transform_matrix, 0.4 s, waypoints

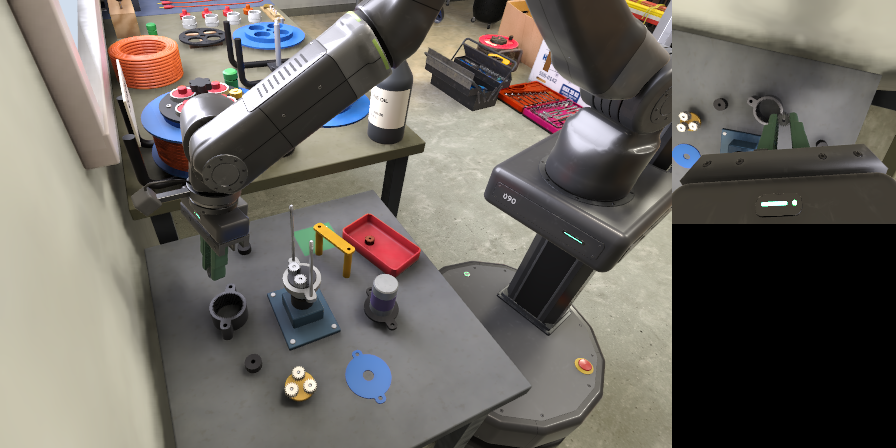R 694 -246 781, 18 1 -98, 4 -100 0, 16. Base. Camera 818 179 1265, -47 -55 -69, -78 62 4
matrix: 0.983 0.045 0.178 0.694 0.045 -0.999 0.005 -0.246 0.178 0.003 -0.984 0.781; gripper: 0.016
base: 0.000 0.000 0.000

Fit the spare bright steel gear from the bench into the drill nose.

matrix: 0.969 -0.179 0.173 0.617 -0.176 -0.984 -0.030 -0.157 0.176 -0.001 -0.984 0.882; gripper: 0.000
